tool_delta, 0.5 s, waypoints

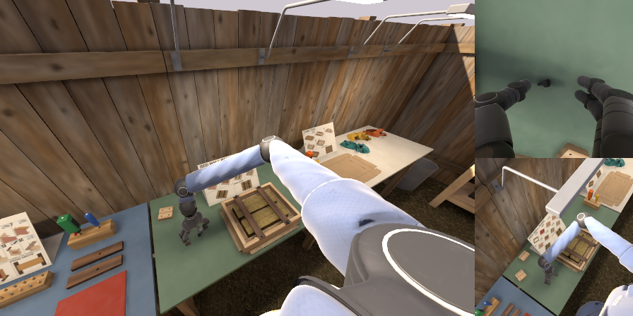R -231 881 455, 0 100 0, -76 0 -65, 84, tips 0 -54 177, 15 52 178, -15 53 178. Base. Camera 931, 0 60 80, 100 0 0

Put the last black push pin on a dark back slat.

R497494500500500566499t500500500i500500500m500500500 B500500500
